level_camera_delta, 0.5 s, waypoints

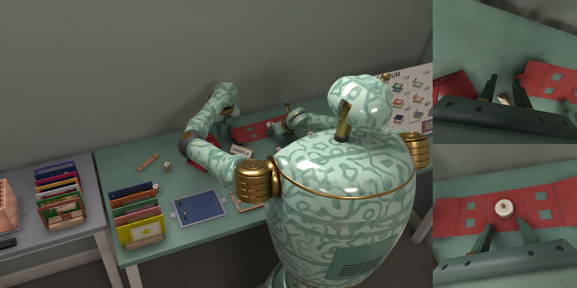R 266 1155 1251, -30 79 54, 88 0 48, 52. L 50 1128 1206, 1 100 0, 92 -1 39, 34. Base. Camera 1172, 1 70 71, 100 -2 0

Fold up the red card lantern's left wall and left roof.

R500501499500500500500 L506530502500501500473 B500500500
